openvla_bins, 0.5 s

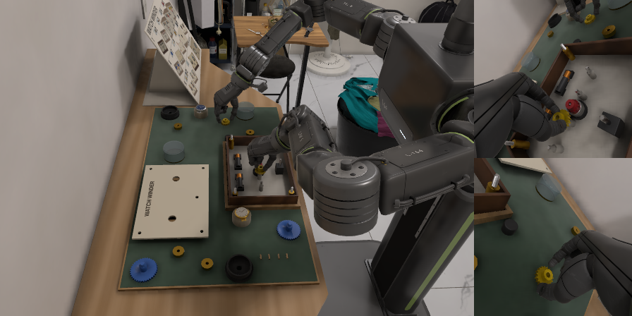R -36 -126 1176, -3 74 67, -92 25 -31, 16, tips 13 19 104, 13 60 106, 5 36 62, -8 34 55, -18 32 50. L 62 20 966, -4 75 67, 89 33 -32, 4, tips 13 -27 104, 13 -50 106, 6 -37 55, -8 -36 49, -18 -34 44. Base. Camera 1539, 3 -75 -67

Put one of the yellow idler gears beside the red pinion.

128 128 129 128 128 128 53 128 128 128 128 128 128 128 128 128 128 128 128 128 128 128 128 133 133 128 128 128 0 128 128 128 129 129 128 128 128 128 128 128 128 128 128 128 128 128 128
